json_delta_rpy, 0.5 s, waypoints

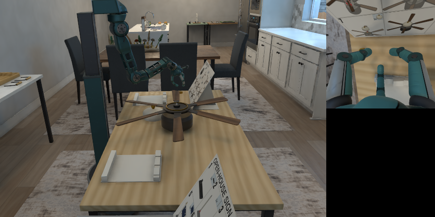R 527 164 113, 35 10 -93, -64 -70 -31, 50, tips 0 -33 152, 28 16 152, -29 17 152. Base. Camera 47 -1825 723, 15 92 -37, 98 -18 -3

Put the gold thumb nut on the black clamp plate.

{"arm": {"position": {"x": 18.4, "y": 103.0, "z": -62.2}, "rotation": {"roll": -6.0, "pitch": 20.5, "yaw": 9.4}, "index": {"index_x": -0.5, "index_y": -0.3, "index_z": -0.1}, "middle": {"middle_x": -0.2, "middle_y": -0.2, "middle_z": -0.7}}}
